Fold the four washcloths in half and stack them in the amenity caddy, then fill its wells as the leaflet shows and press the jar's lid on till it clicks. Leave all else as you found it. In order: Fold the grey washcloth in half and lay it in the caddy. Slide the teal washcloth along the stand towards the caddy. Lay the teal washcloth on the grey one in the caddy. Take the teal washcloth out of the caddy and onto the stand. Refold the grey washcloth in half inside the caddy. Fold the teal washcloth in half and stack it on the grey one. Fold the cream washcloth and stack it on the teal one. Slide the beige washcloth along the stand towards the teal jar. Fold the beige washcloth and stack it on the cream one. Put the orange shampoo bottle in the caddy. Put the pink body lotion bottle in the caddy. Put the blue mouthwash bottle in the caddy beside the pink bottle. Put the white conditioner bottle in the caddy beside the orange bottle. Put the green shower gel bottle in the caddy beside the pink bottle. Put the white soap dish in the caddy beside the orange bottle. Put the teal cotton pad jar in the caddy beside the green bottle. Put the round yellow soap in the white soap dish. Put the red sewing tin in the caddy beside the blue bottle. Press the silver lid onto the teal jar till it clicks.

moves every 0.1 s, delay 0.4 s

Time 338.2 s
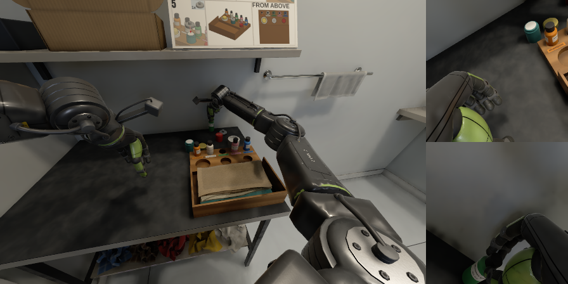C535 R494585429496598519478480596013t515532624i524560626m506561625r490542556l478542551e553555340 L451570320514599490533486407046t515484624i521423625m504422625r487422622l472420609e404506242 E467535

R498495467499498500500e520498495 Le500502501
R500497468499498500500
R504497468499498500500
R507497469499498500500
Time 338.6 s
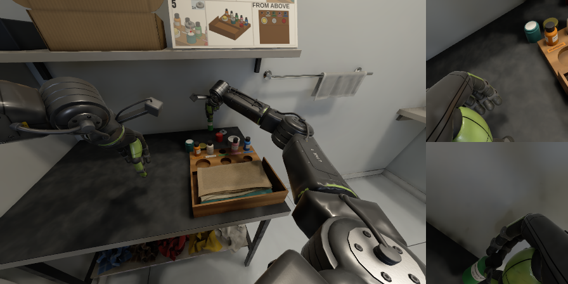C535 R493579417496598520476480595013t515532624i524560626m506561625r490542556l478542551e561555339 L451570320514599490533486407046t515484624i521423625m504422625r487422622l472420609e404506242 E467535

R511498471500498500500
R513499471500498500500
R514498472499498500500
R514498472499497500500
